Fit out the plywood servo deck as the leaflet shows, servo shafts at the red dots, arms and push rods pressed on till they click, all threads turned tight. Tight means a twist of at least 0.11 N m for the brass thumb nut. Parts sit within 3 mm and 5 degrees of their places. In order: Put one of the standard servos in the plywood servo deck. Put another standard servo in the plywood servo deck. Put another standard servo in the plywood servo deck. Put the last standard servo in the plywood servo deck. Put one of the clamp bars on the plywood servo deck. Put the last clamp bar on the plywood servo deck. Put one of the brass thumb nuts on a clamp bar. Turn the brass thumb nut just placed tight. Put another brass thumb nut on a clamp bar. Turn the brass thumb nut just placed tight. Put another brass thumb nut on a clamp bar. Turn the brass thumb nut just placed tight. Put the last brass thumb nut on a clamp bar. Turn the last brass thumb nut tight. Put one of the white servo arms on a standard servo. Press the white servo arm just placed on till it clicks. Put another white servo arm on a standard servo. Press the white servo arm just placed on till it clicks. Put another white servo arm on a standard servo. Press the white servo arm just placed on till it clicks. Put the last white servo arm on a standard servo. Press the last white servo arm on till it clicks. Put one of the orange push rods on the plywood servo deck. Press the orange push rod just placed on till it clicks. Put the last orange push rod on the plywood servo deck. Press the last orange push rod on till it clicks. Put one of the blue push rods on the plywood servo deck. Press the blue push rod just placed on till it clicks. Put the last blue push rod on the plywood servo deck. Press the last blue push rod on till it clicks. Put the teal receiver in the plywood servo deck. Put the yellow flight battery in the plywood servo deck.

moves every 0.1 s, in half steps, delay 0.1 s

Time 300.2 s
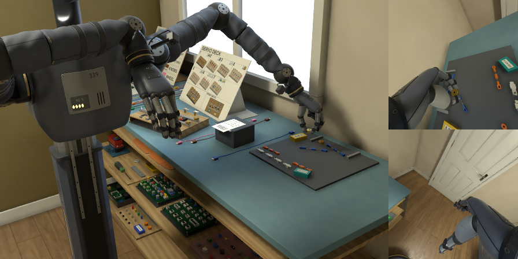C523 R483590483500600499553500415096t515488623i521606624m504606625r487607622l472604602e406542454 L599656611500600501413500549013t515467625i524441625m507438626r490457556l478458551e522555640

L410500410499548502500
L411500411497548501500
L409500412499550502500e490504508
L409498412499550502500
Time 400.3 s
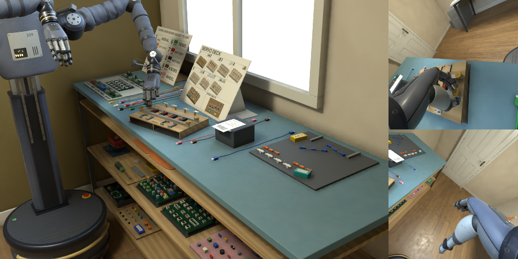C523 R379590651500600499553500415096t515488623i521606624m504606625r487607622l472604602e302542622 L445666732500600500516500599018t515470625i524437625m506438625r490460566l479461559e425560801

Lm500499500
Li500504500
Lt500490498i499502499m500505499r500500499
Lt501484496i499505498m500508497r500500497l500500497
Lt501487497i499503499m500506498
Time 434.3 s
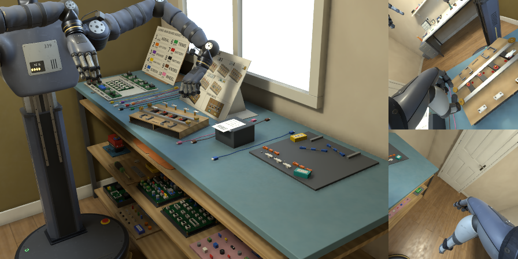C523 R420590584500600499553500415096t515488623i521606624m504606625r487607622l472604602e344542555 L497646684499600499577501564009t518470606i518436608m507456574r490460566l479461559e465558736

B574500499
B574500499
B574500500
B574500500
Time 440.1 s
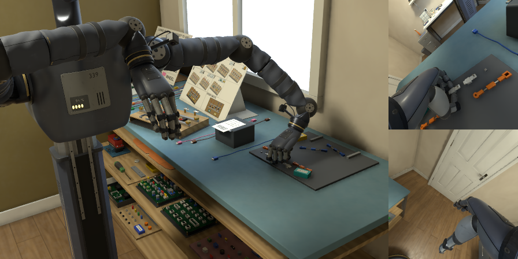C523 R483590481500600499552500415096t515488623i521606624m504606625r487607622l472604602e406542452 L573681596500600500585500552006t518469605i518439606m507456572r490460564l479461558e540580618

Lt500498500i500502500m500500497r500500497l500500498
Lt500498500i500502501m500500497l500500498
Lt500498500m500500497r500500497l500500498
Li500502500m500500497l500499498
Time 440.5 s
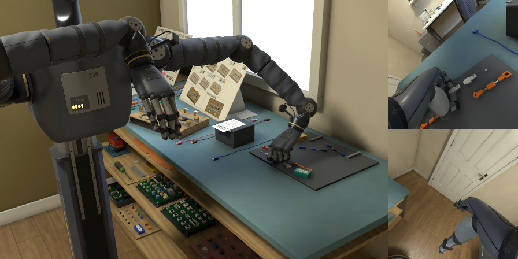C523 R483590481500600499552500415096t515488623i521606624m504606625r487607622l472604602e406542452 L573681596500600500585500552003t518467605i518441606m507456568r491460561l479461555e540580618

Lt500498499i500503500m500500497l500499498
Lt500497499r499499499
L500500500m500499498l500499499
L500498500r500499499l500499499
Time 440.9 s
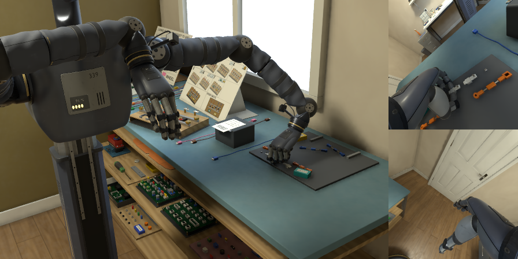C523 R483590481500600499552500415096t515488623i521606624m504606625r487607622l472604602e406542452 L573681596500600500585500552001t517466605i519442606m507456565r490460559l479460553e540580618

L500492500i501503499r500499499
L500482500t501497499r500499499
L500468500r500499499
L498456499
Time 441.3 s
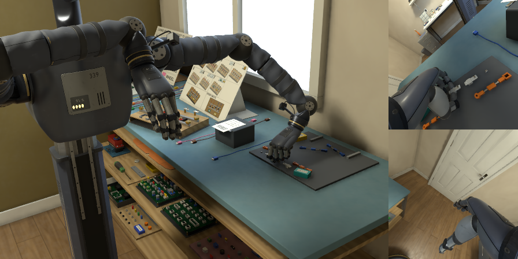C523 R483590481500600499552500415096t515488623i521606624m504606625r487607622l472604602e406542452 L573679596500600500585500552002t518466606i519442607m507455564r490458558l478459552e540579619

L497444498
L498436496
L496432484497496501500
L488432469497494501500
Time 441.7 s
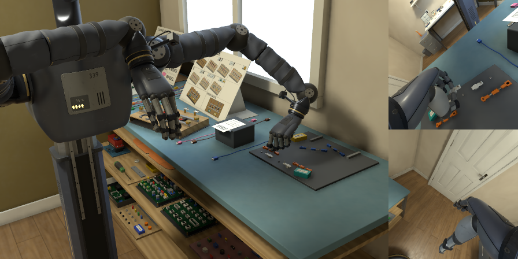C523 R483590481500600499552500415096t515488623i521606624m504606625r487607622l472604602e406542452 L572666595501600500585500552002t518466606i519442607m507455564r490458557l478459552e537572624

L481432451499490502500
L476436436498488503500e480474521
L475444433498486503500e484486518
L478452440498486503500
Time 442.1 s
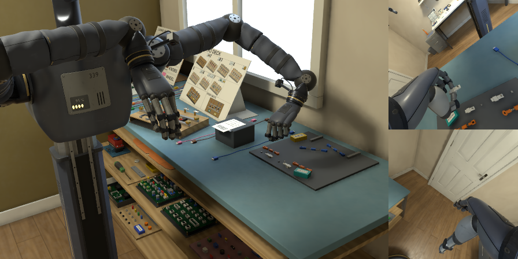C523 R483590481500600499552500415096t515488623i521606624m504606625r487607622l472604602e406542452 L568652584500600498581501559002t518466606i519442607m507455564r490458557l478459552e533564628

L483466455499490502500
L488478469499494502500
L495490485
L499496495
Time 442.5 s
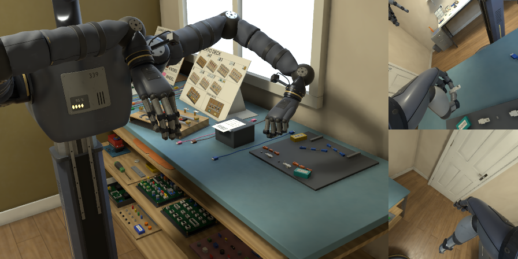C523 R483590481500600499552500415096t515488623i521606624m504606625r487607622l472604602e406542452 L565646575499600498577503564002t518466606i519442607m507455564r490458557l478459552e532562630

hold
hold
hold
B497500500
B491500500
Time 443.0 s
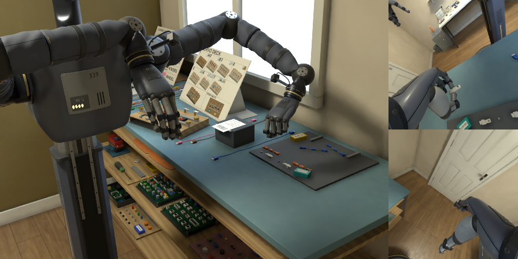C523 R483590481500600499552500415096t515488623i521606624m504606625r487607622l472604602e406542452 L565645575498600497577503564002t518466606i519442607m507455564r490458557l478459552e532562630

B485500500
L497498505498500499500 B479500500
B472500500
B466500500
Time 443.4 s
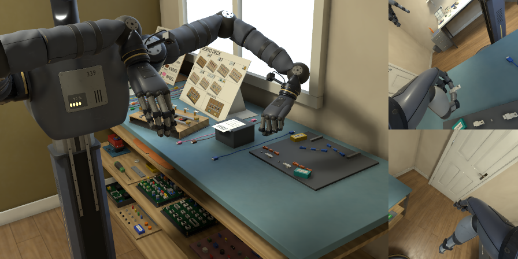C523 R480590487500600500552500415096t515488623i521606624m504606625r487607622l472604602e403542457 L561646581498600497577503564002t518466606i519442607m507455564r490458557l478459552e528562635

B461500500
B456500500
B450500500
B445500500
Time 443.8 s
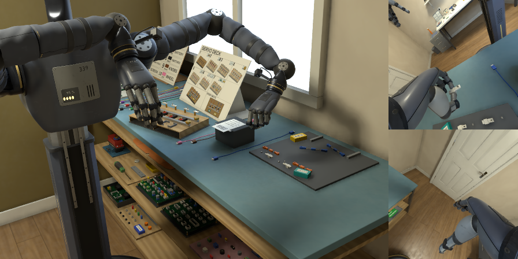C523 R470590502500600500552500415096t515488623i521606624m504606625r487607622l472604602e395542471 L552646596498600497577503564002t518466606i519442607m507455564r490458557l478459552e520562649

B441500500
B438500500
B435500500
B432500500
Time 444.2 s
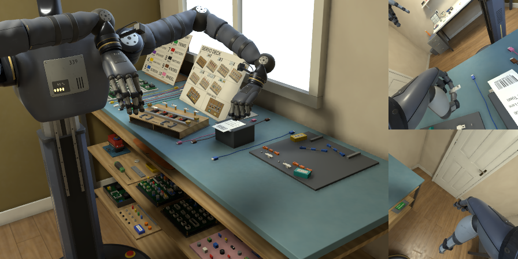C523 R457590524500600499552500415096t515488623i521606624m504606625r487607622l472604602e382542492 L538645618499600497577503564002t518466606i519442607m507455564r490458557l478459552e507562670

Li500504498 B429500500
B427500500
B426500500
B426500500
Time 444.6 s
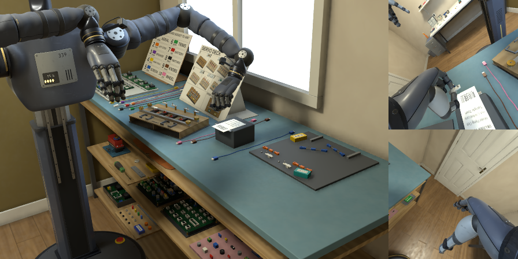C523 R441590550500600499552500415096t515488623i521606624m504606625r487607622l472604602e366542518 L522645644499600497577503564002t518466606i518442607m507455564r490458557l478459552e491562696

B426500500
B426500501
B427500501
B429500500
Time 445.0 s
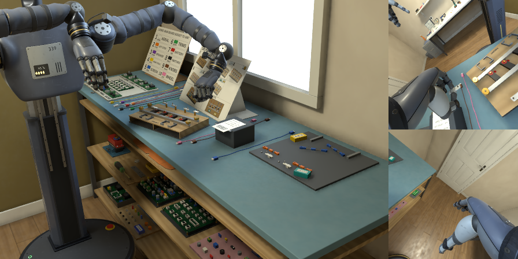C523 R424590578500600499553500415096t515488623i521606624m504606625r487607622l472604602e349542545 L506645672499600497577503564002t518466606i518442607m507455564r490458557l478459552e474562723

B431500500
B433500500
B437500500
B441500500
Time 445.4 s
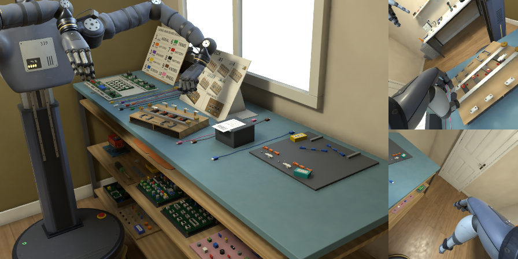C523 R409590603500600499553500415096t515488623i521606624m504606625r487607622l472604602e334542571 L490645697499600497577503564002t518466606i518442607m507455564r490458557l478459552e459562749

B444500500
B448500500
B454500500
B459500500
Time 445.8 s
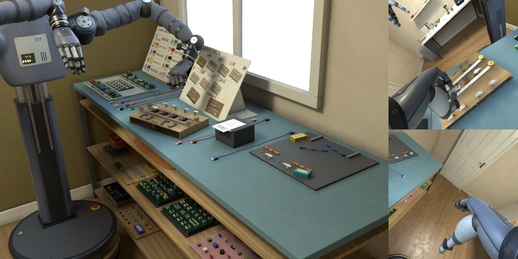C523 R396590623500600499553500415096t515488623i521606624m504606625r487607622l472604602e321542592 L478645717499600497577503564002t518466606i518442607m507455564r490458557l478459552e446562770

B465500500
B470500500
B476500500
B483500500
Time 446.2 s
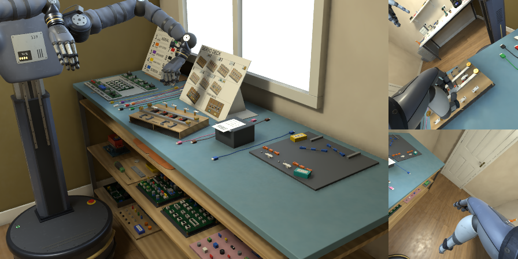C523 R389590635500600499553500415096t515488623i521606624m504606625r487607622l472604602e313542605 L470645729499600497577503564002t518466606i518442607m507455564r490458557l478459552e438562783

B489500500
hold
hold
hold
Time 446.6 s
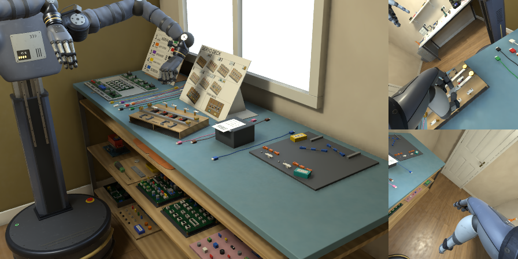C523 R387590639500600499553499415096t515488623i521606624m504606625r487607622l472604602e310542610 L468645733499600497577503564002t518466606i518442607m507455564r490458557l478459552e435562788

hold
hold
Lt500497500
hold
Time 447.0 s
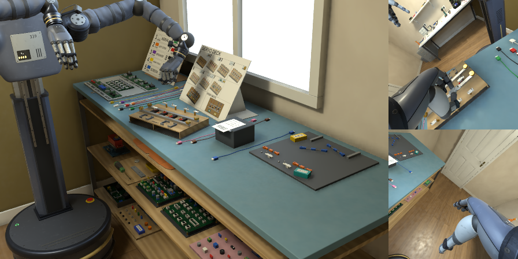C523 R387590638500600499553500415096t515488623i521606624m504606625r487607622l472604602e310542609 L469645732499600497577503564002t518466606i518442607m507455564r490458557l478459552e435562788

hold
L505504489
L505508477500498500500
L502518459500494500500
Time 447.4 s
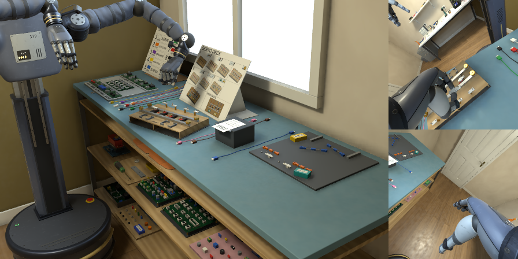C523 R387590638500600499553500415096t515488623i521606624m504606625r487607622l472604602e310542609 L469646731499600497577503564002t518466607i519442607m507455564r490458557l478459552e435563787

L498530442499490502500
L486544426499488502500
L479552422499486502500
L478556433499488502500
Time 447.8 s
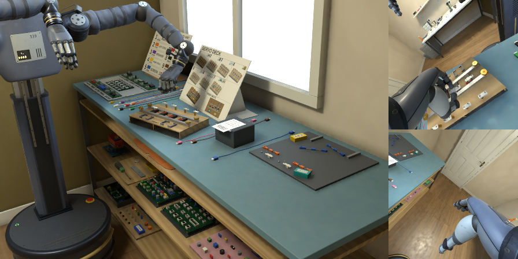C523 R387590638500600499553500415096t515488623i521606624m504606625r487607622l472604602e310542609 L467654718498600496572504570002t518466607i519442607m507455564r490458557l478459552e439568783

L481554451499490502500
L488544469
L495534485498496499500
L498524496
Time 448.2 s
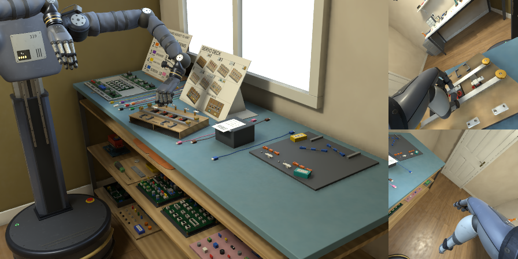C523 R387590638500600499553500415096t515488623i521606624m504606625r487607622l472604602e310542609 L464664708497600496567505574002t518466607i519442607m507455564r490458557l478459552e443575777

L498516499
L500506500
hold
hold
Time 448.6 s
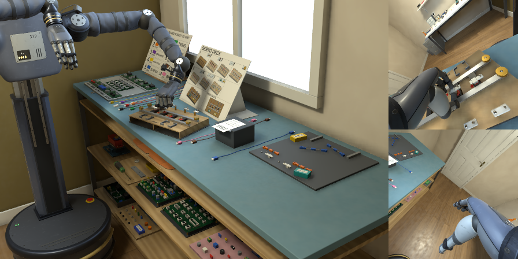C523 R387590638500600499553500415096t515488623i521606624m504606625r487607622l472604602e310542609 L464667708497600495567505574002t518466607i519442607m507455564r490458557l478459552e444577776

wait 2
L500502500502502501500
L500504500502504501500
L498506499502504501500
L500508500502504501500
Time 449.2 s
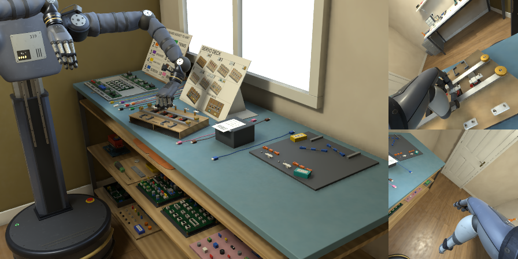C523 R387590638500600499553500415096t515488623i521606624m504606625r487607622l472604602e310542609 L464668708496600496568505573002t518466607i519442607m507455564r490458557l478459552e444577776

L500510500503502499500
L500508500
L498506499
L500504500
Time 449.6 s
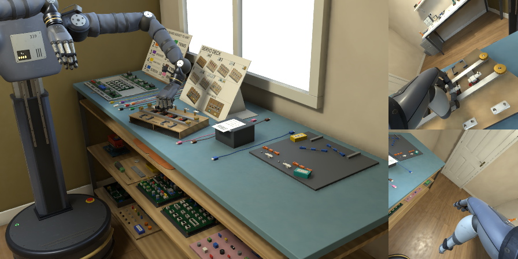C523 R387590638500600499553500415096t515488623i521606624m504606625r487607622l472604602e310542609 L464670708497600498569504572002t518466607i519442607m507455564r490458557l478459552e445579775

L500502500
hold
hold
hold
hold
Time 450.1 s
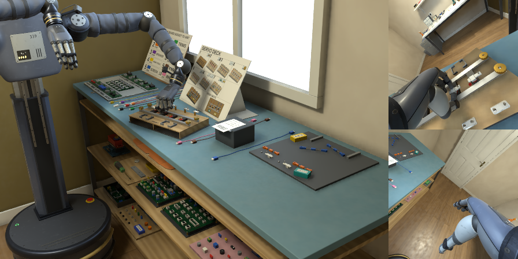C523 R387590638500600499553500415096t515488623i521606624m504606625r487607622l472604602e310542609 L464670708497600498569504572002t518466607i519442607m507455564r490458557l478459552e445579774

Lt500498499i500502499
Lt500501500i500501500
Lt500502500i500498500
Lt500503501i500497500
Lt500504501i499496500
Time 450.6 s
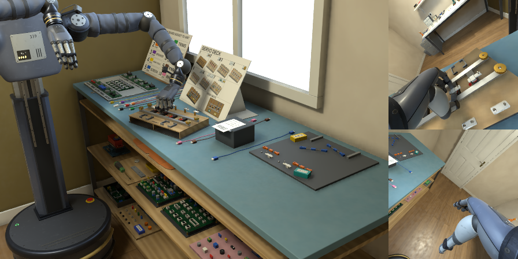C523 R387590638500600499553500415096t515488623i521606624m504606625r487607622l472604602e310542609 L464670708497600498569504572003t518467607i518442607m507455564r490458557l478459552e445579775

Lt500503500i499496500m500500501r500500501l500500501
Lm500501505r500501504
Lt500500499i500498500m500501507l501503503
L500498500m500501507l501502504
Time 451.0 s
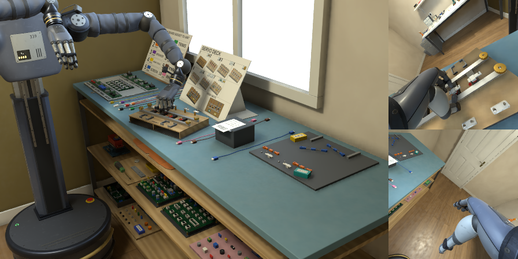C523 R387590638500600499553500415096t515488623i521606624m504606625r487607622l472604602e310542609 L464670708497600498569504572009t518471607i518437607m507456567r490459559l478459553e445579775

L500492500m499500505r500502503l500501502
L501486503r500502503l500500502
L503482507m500500502r500501503l500500502
L509486512502500497500
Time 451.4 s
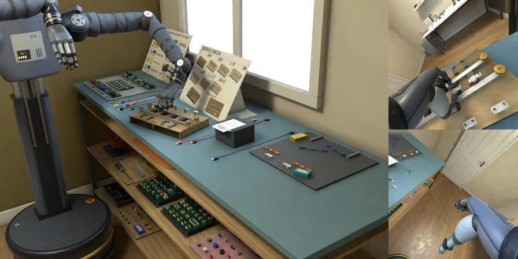C523 R387590638500600499553500415096t515488623i521606624m504606625r487607622l472604602e310542609 L464668708497600498569504572009t518470606i518436607m506456573r490461563l478461556e444578775

L516496517505500496500m500500501r500499502l500500502
L514506516505500496500l500500502
L506514509
L502518504
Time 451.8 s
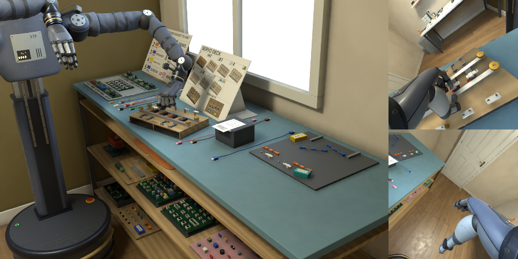C523 R387590638500600499553500415096t515488623i521606624m504606625r487607622l472604602e310542609 L467668712499600500569500573009t518470606i518436607m506457574r490460565l478461559e444577776

L501520503
L501524503i499499503
L502526504
L504524505i499497505
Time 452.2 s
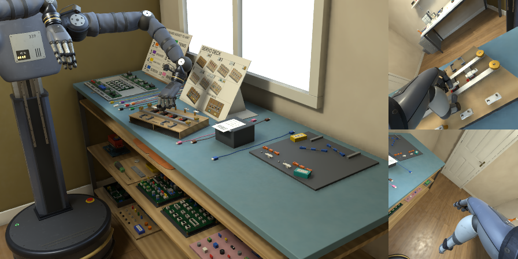C523 R386590638500600499553500415096t515488623i521606624m504606625r487607622l472604602e310542609 L467669711499600499569501573008t518470606i519438604m506457574r490460566l478461559e444578775

hold
Li498496507
Li498495507
Li498494508
Li498494508
Li498493508
Li497492508
Li497492508
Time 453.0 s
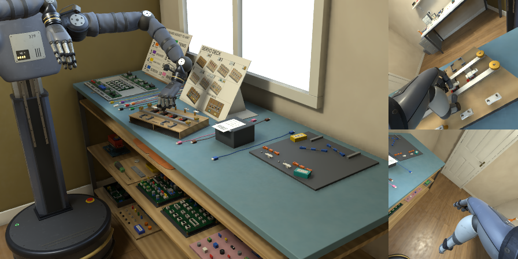C523 R386590638500600499553499415096t515488623i521606624m504606625r487607622l472604602e310542609 L467669711499600499569502573008t518470606i518438606m506457574r490460566l478461559e444578775

L504524505i497491509
L502520504
L502512504i497491508
L502500501501500498500
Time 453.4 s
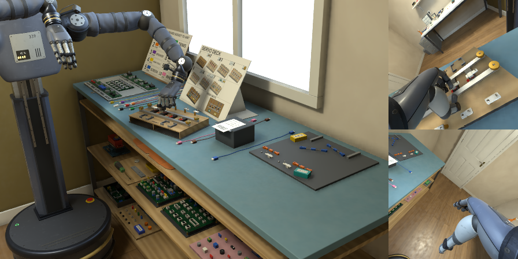C523 R386590638500600499553499415096t515488623i521606624m504606625r487607622l472604602e310542609 L467668711499600499569502573008t518470606i518438608m506457574r490460566l478461559e444578775

L496486500500496500500i497491506
L489472495499490502500
L479466496500478500500i499496501
L469470500500464500500i501505495
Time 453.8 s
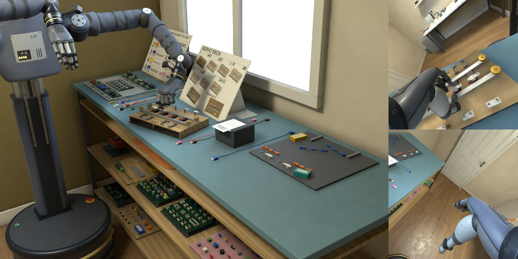C523 R387590638500600499553500415096t515488623i521606624m504606625r487607622l472604602e310542609 L466665711498600499566502575012t518470606i516429614m506456574r490460566l478461559e443575778

L458484503502452501500i502507494
L451496503502442501500
L451504503501440498500e470452531
L456506504501446498500e476462520
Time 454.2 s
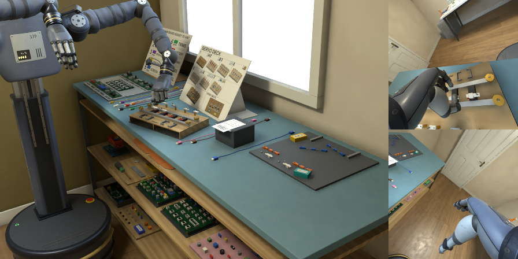C523 R387590638500600499553500415096t515488623i521606624m504606625r487607622l472604602e310542609 L457661712498600500532501595009t518470606i518435609m506456574r490460566l478461559e438564784

L465502500498458499500i500501499e485470510
L476502502500470500500e492478505
L486502501500482500500e497488501
hold
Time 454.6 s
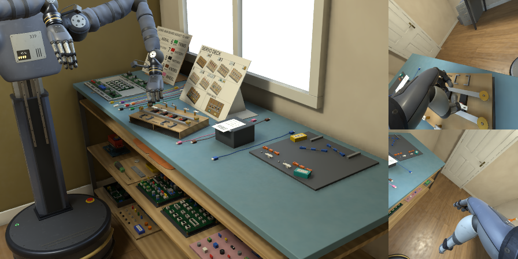C523 R387590638500600499553500415096t515488623i521606624m504606625r487607622l472604602e310542609 L450662712499600500504500600009t518470606i518436608m506456574r490460566l478461559e434557787

hold
hold
hold
B502500500
B507500500
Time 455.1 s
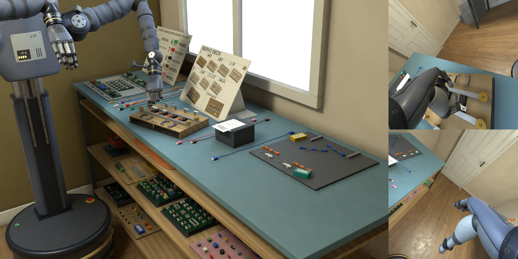C523 R387590638500600499553500415096t515488623i521606624m504606625r487607622l472604602e310542609 L450662712499600499503501600009t518470606i518436608m506456574r490460566l478461559e434557787

B514500500
L502502497 B522500500
B529500500
B536500500
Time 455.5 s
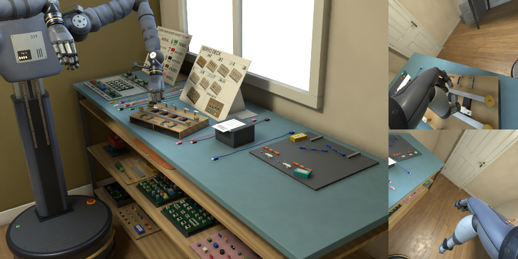C523 R389589634500600499553499415096t515488623i521606624m504606625r487607622l472604602e313542605 L452662708499600499503501600009t518470606i518436608m506456574r490460566l478461559e437557783

B543500501
B550500501
B555500501
B559500500
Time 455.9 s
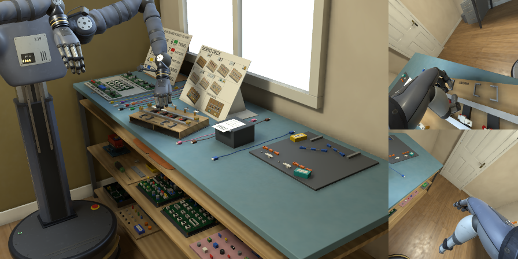C523 R399590619500600499553499415096t515488623i521606624m504606625r487607622l472604602e323542589 L462662693499600499503501600009t518470606i518436608m506456574r490460566l478461559e446557767

B563500500
B567500500
B570500501
B572500501
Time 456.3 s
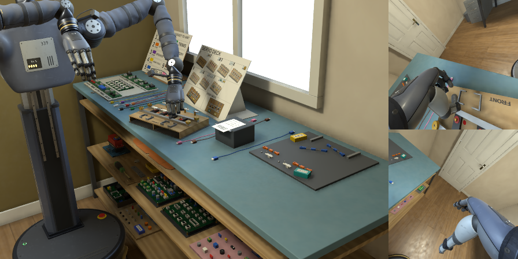C523 R413590596500600499553500415096t515488623i521606624m504606625r487607622l472604602e337542567 L476662670499600499503501600009t518470606i518436608m506456574r490460566l478461559e460557745

B573500501
B573500501
B572500501
B570500501
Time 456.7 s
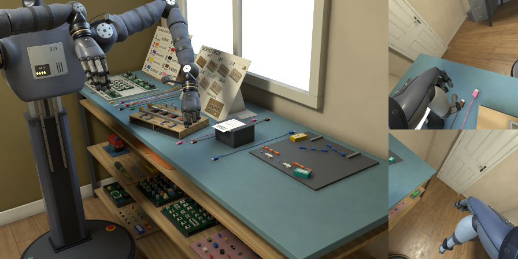C523 R430590569500600499553500415096t515488623i521606624m504606625r487607622l472604602e353542540 L493662643499600499503501600009t518470606i518436608m506456574r490460566l478461559e477557718

B568500500
B565500500
B562500500
B557500501
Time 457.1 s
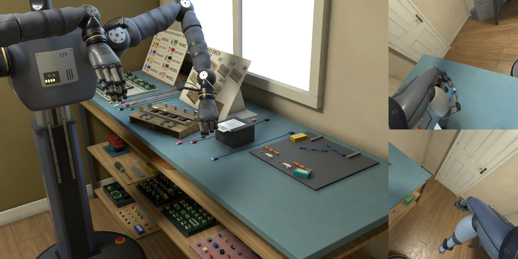C523 R446590544500600500553500415096t515488623i521606624m504606625r487607622l472604602e369542515 L508662618499600499503501600009t518470606i518436608m506456574r490460566l478461559e492557694

B552500501
B545500500
B539500500
B533500500
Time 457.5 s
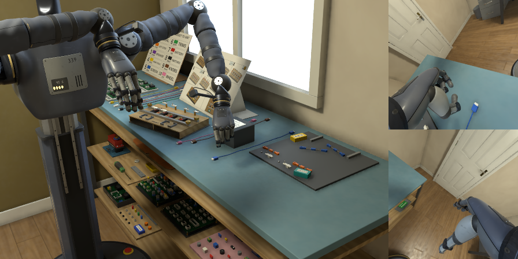C523 R458590525500600500553500415096t515488623i521606624m504606625r487607622l472604602e381542496 L520662599499600500503500600009t518470606i518436608m506456574r490460566l478461559e504557675

B526500501
B518500500
B510500500
hold
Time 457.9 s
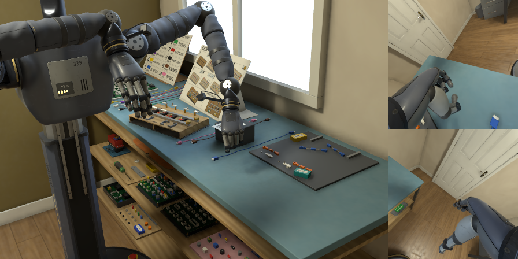C523 R464590515499600500553500415096t515488623i521606624m504606625r487607622l472604602e388542486 L526662589499600500502500600009t518470606i518436608m506456574r490460566l478461559e510557665

hold
hold
hold
hold
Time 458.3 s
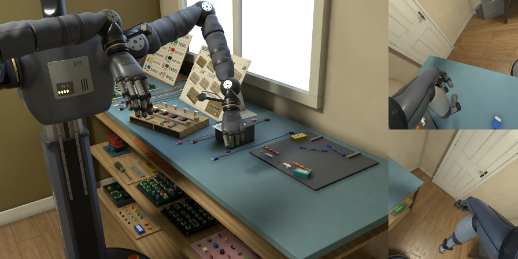C523 R464590515500600499553500415096t515488623i521606624m504606625r487607622l472604602e388542485 L527662589499600499502501600009t518470606i518436608m506456574r490460566l478461559e510557664

hold
hold
hold
L504500505500494500500i500501500
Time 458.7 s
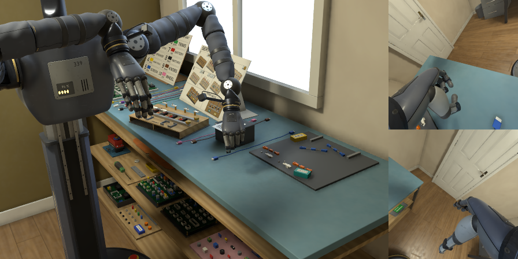C523 R465590515500600499553500415096t515488623i521606624m504606625r487607622l472604602e388542485 L527662589499600499502501600009t518470606i518436608m506456574r490460566l478461559e510557664

L513500510500484500500t500497499i500503499m500500498r500500499l501500499
L522500518501470498500t500499500i500501500m501500500r499500500l501500500
L529500525501456498500t500497499i500503499m500500498r500500499l500500499
L538500530501444498500t499500500i500501500m500500501r500500501l500500501
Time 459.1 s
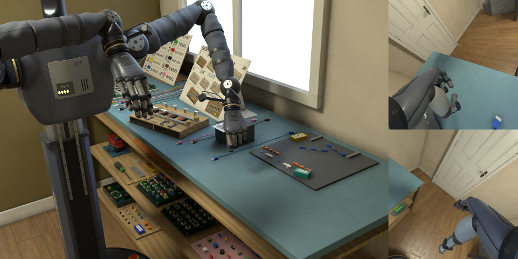C523 R465590515500600499553500415096t515488623i521606624m504606625r487607622l472604602e388542485 L529662591499600499491501600006t518469606i518437607m506457573r490460565l479461559e510555664

L544500531500436500500t500498499i500503499m500500499r500500499l500500499
L545500534500432500500t500501501i500499501m500500502r500500501l500500501
L545500534501430498500
L545500534503430499500e516476463
